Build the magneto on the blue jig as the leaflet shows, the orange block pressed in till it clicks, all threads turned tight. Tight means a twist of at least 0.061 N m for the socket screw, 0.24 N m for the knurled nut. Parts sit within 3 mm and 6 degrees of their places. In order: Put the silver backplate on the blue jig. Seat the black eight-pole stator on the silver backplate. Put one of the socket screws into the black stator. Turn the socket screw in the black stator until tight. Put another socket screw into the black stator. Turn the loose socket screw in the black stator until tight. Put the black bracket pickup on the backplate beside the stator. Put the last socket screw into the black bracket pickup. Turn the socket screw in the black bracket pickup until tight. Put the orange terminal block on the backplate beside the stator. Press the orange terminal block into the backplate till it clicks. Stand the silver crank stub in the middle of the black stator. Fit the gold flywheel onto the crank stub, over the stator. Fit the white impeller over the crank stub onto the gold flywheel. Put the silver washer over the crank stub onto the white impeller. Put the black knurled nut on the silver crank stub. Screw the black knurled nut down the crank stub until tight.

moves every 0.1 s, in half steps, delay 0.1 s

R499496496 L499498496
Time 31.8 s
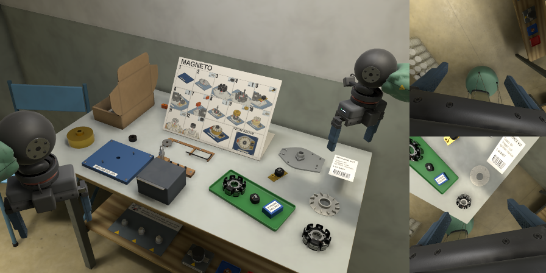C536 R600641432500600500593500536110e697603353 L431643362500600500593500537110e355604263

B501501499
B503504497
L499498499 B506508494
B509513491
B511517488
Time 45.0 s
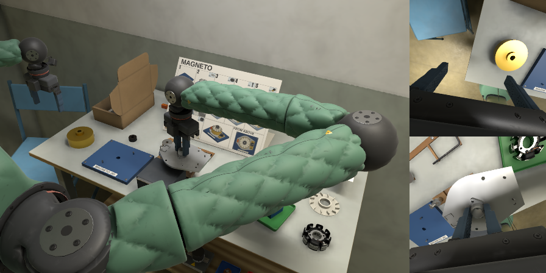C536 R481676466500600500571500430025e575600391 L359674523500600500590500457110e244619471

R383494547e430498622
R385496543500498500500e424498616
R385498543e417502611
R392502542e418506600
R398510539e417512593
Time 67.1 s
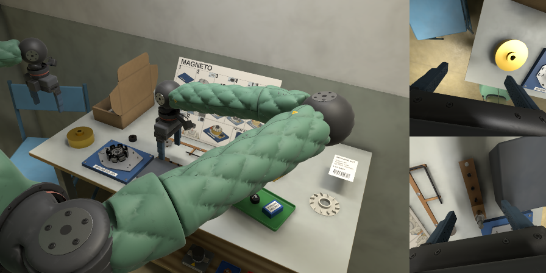C536 R475690482498600496453496412088e568603403 L359674523500600500590500457110e245619472

R504492496
R503492497
R501492499
hold
hold
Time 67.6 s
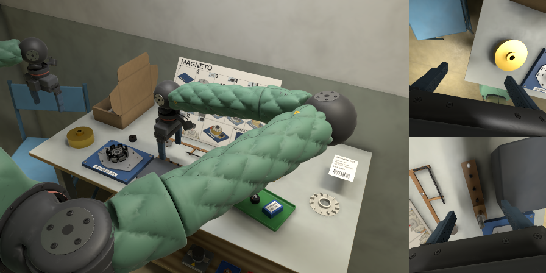C536 R475689482500600499454499411088e569602403 L360673523500600500590500457110e244619471

hold
hold
R500498497500500500460
R500498497500500500460
R500498497500500500460
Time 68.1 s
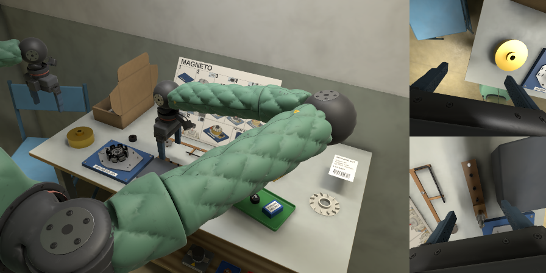C536 R475689482500600500454500411058e569602403 L360673523500600500590500457110e244619471

R500496497500500500460
R500496497500500500468
hold
hold
hold
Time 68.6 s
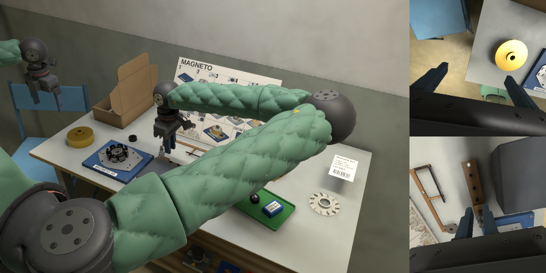C536 R475689482500600499454500411016e569602403 L359673523500600500590500457110e244619471

R503504497
R501514499
R500528497
R499540499
R500546500
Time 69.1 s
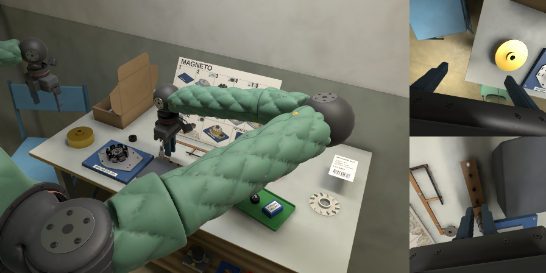C536 R475696482500600499454499411016e568605404 L359673523500600500590500457110e244619471

R500540500e492520515
R501528499e492514512
R500518497e495516510
R500508497
R500502497
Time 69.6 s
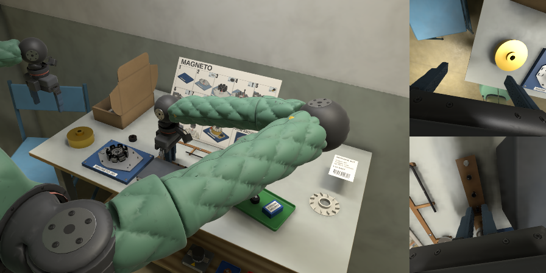C536 R475702482500600499454500411016e568608405 L359673523500600500590500457110e244619471

hold
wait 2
R501496499500500500484
hold
R500498497
hold
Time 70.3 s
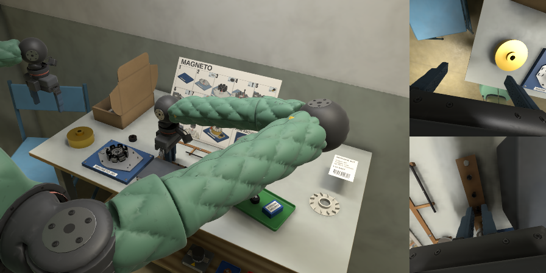C536 R475702482500600499454500411007e568609406 L359673523500600500590500457110e244619471

hold
hold
R500494497
R500484497
R501468499
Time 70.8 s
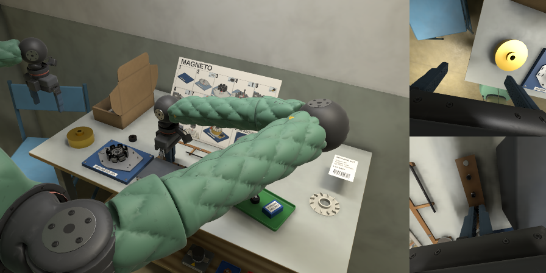C536 R475701482500600499454500411007e568608405 L360674523500600500590500457110e244619471

R501450499
R500448497
R500460497
R502478496
R503490497
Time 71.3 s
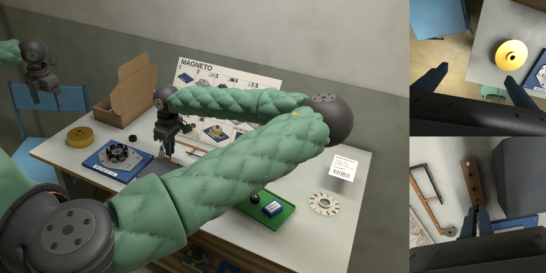C536 R475692482500600499454500411007e568604404 L359673523500600500590500457110e244619471

hold
hold
hold
R500482497
R499464499501496501500e496486504
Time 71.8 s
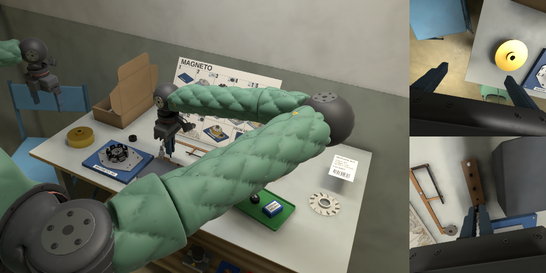C536 R475690482500600499454500411007e568603403 L360674523500600500590500457110e244619471

R493438498501486501500e493472504
R482418498500472500500e488464508
R466412499500446500500e479466519
R452418501500420500500e473470530
R442436502500404500500e469482540
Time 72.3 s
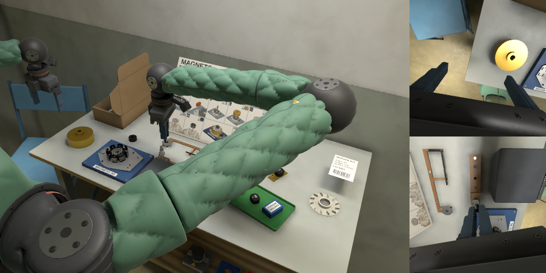C536 R466669483500600500501500400007e565593405 L359673523500600500590500457110e244619471

R439454502500398500500e464494547
R443474500500404500500e470508544
R449484501500412500500e471512543
R456492500500426500500e474512537
R463492498501438501500e479512530
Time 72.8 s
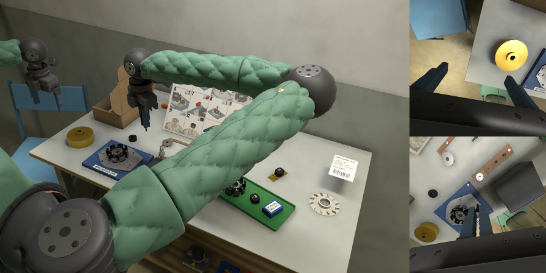C536 R452664483500600500573500431007e558592415 L360674523500600500590500457110e244619471

R468496497501446501500e479512527
R472496499500450500500
R465500500500438500500
R453502499500422500500
R445510499500408500500e460524548
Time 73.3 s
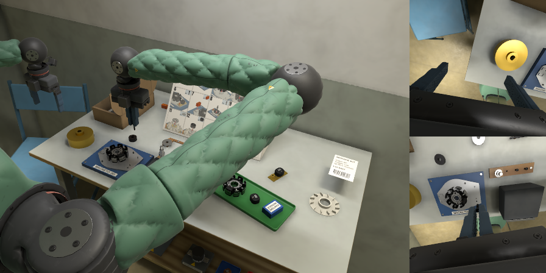C536 R443664484500600500597500478007e552595422 L359673523500600500590500457110e244619471

R439516502500400500500e457526551
R443524500500404500500e457530548
R449534501500412500500e461538544
R456542500501426501500e464540538
R463550498501438501500
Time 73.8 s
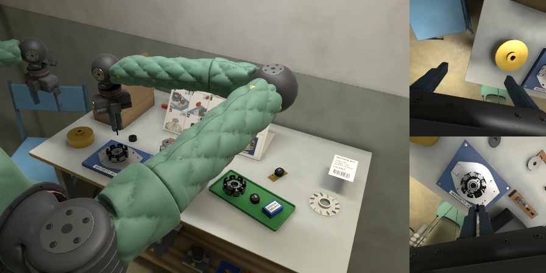C536 R428674485500600500579500561007e543602432 L359674523500600500590500457110e244619472

R476554498500454500500
R485554498500470500500
R492550497500484500500
R496542498500492500500
R499532499
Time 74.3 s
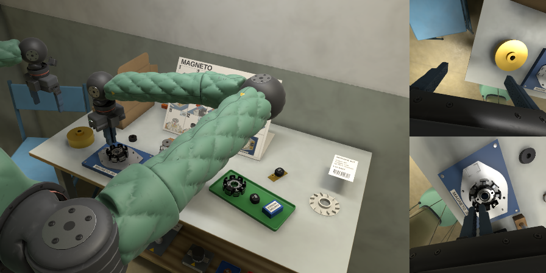C536 R424688485500600499564500577007e539611437 L360673523500600500590500457110e244619472

R500518497
R502508496
hold
hold
hold
R501502499
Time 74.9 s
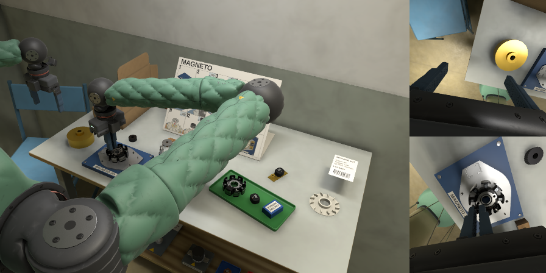C536 R424690485500600500564500577007e539613437 L359673523500600500590500457110e244619471

R501508499501500501500
R503510497
R503508497
R500504497
hold
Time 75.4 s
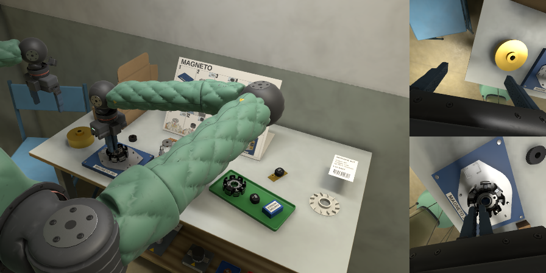C536 R425692485500600500564500577007e539614437 L360674523500600500590500457110e244619472

hold
hold
R501502499
R501508499
R500512497
R500512497
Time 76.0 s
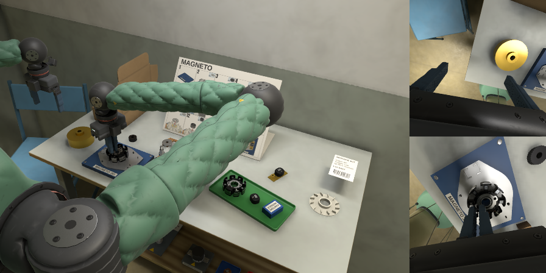C536 R424694485500600500564500577007e539616437 L359674523500600500590500457110e244619472

R500510497
R500506497500508500500
R500502497500544500500e496506504
R500502497500584500500
R500502497500604500500
